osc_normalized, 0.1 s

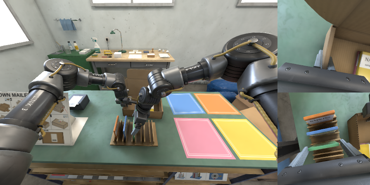R 429 65 114, -4 34 -94, 99 11 -1, 104. L 641 164 23, 36 1 -93, 1 -100 -1, 9. Base. Head 6 38. Camera 136 9 561, 78 8 -62, 10 -99 0

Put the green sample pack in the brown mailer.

[-0.003, 0.003, -0.008, 0.000, 0.000, 0.000, -0.89, 0.000, 0.000, 0.000, 0.000, 0.000, 0.000, 1.00, 0.000, 0.000, 0.000, 0.000, 0.000]
